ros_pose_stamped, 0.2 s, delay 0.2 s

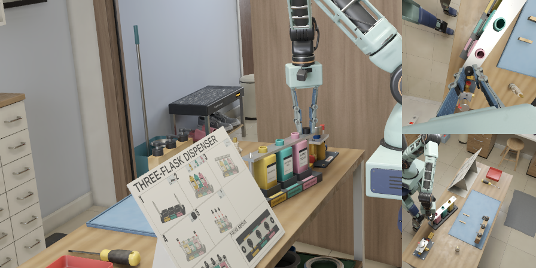R 380 -257 166, 0 0 -100, 86 51 0, 23. Base. Camera -252 1525 694, 46 -84 -27, -88 -46 -8
pose: {position: {x: 0.3795, y: -0.2568, z: 0.1662}, orientation: {x: 0.495, y: 0.869, z: -0.003, w: 0.000}}
gripper: {position: 0.0234}
base: {forward: 0.0000, left: 0.0000, turn_left: 0.000}

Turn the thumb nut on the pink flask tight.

pose: {position: {x: 0.3819, y: -0.2540, z: 0.1652}, orientation: {x: 0.494, y: 0.869, z: -0.003, w: 0.000}}
gripper: {position: 0.0412}
base: {forward: 0.0001, left: 0.0000, turn_left: 0.000}
